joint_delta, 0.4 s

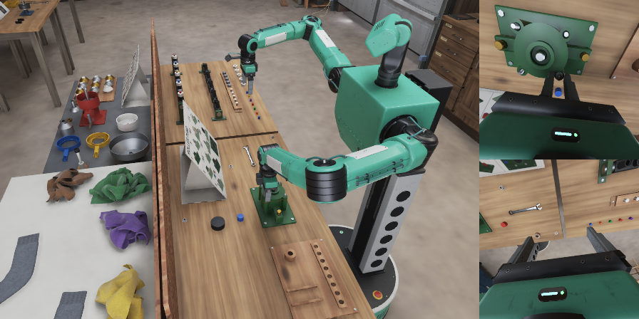R joints 1 103 4 114 104 -89 25, 436 -504 293, 0 0 -100, 0 -100 0, 110. L joints 99 23 -117 111 -90 65 83, 488 55 100, 0 -1 -100, 6 100 -1, 20. Torso joints 693. Base. Camera 818 1016 1083, -17 -76 -62, -98 22 1

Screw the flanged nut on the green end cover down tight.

R500501502499502499500500 L505499498501502499992500 T498
